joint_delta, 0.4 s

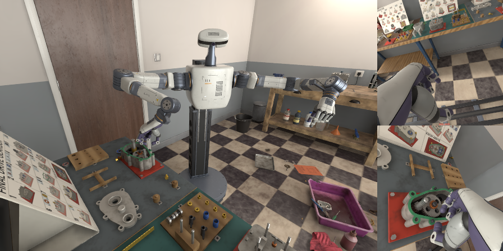R joints 113 68 -123 116 72 -108 143, 430 -435 943, -4 -1 -100, -15 -99 2, 11, tips 18 28 106, 18 65 108, 6 44 74, -10 40 66, -21 39 59. L joints 74 73 -63 85 116 -75 -24, 532 380 1025, -19 -24 -95, -77 64 -1, 41, tips 15 -8 124, 15 -85 126, 7 -44 74, -10 -40 66, -22 -39 60. Torso joints 669. Base. Camera 1186 -443 1379, -88 23 -41, 25 97 1

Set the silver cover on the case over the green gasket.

R468408528447522523500501t501499500i500500500m500500499r500500500l500500500 L500501500501500501500501t500500500i500500500m500500500r500500500l500500500 B490494460
